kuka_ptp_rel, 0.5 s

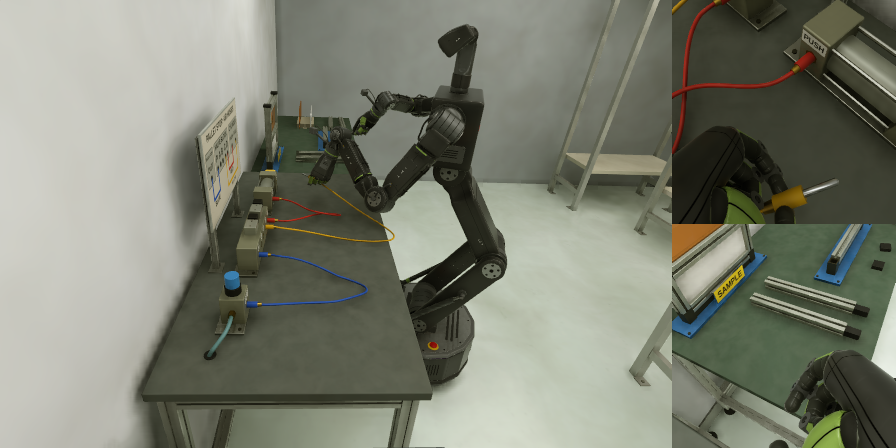R joints 54 60 -55 134 42 -94 137, 453 -224 1013, 39 47 -80, 49 -83 -25, 14, tips 17 27 106, 18 67 108, 7 43 74, -10 40 66, -22 39 60. L joints 31 12 -28 107 5 -113 126, 518 135 920, 42 -45 -79, -9 -88 46, 1, tips 17 -35 106, 19 -58 107, 7 -45 63, -10 -42 56, -22 -42 51. Torso joints 454. Base. Camera 19 1494 1540, 24 -84 -49, -95 -30 4

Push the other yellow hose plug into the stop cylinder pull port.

R: PTP_REL {A1 -0.17, A2 0.03, A3 -0.09, A4 0.07, A5 -0.21, A6 0.10, A7 0.10}
R: GRIP(14.0)
L: PTP_REL {A1 7.18, A2 -5.12, A3 -4.55, A4 -20.83, A5 -1.11, A6 11.62, A7 17.28}
L: GRIP(0.0)
SET_torso({t1 1.2})
